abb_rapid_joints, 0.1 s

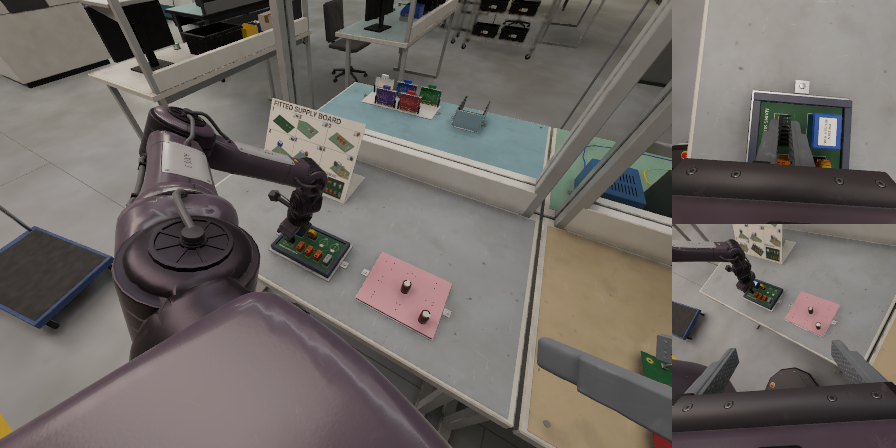R joints 138 62 -85 142 -50 34 -30, 303 -18 532, 21 64 -74, 83 -52 -22, 110. L joints 70 81 -107 87 -65 -23 31, 314 592 70, -15 39 -91, 93 37 1, 12. Torso joints 883. Base. Camera 102 64 742, 40 52 -75, 79 -61 0
T_ROB_R: MoveAbsJ [138.0,62.0,-84.7,142.5,-50.3,33.6,-30.2], vmax, fine, tool0;
T_ROB_R: g_MoveTo 110.0;
T_ROB_L: MoveAbsJ [70.2,80.9,-107.3,87.1,-65.1,-23.3,30.8], vmax, fine, tool0;
T_ROB_L: g_MoveTo 11.8;
Set_torso [883.2];
Set_base [0.0,0.0,0.0];

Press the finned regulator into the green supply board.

T_ROB_L: MoveAbsJ [69.6,80.6,-107.5,86.7,-64.3,-23.2,30.8], vmax, fine, tool0;
T_ROB_L: g_MoveTo 0.0;
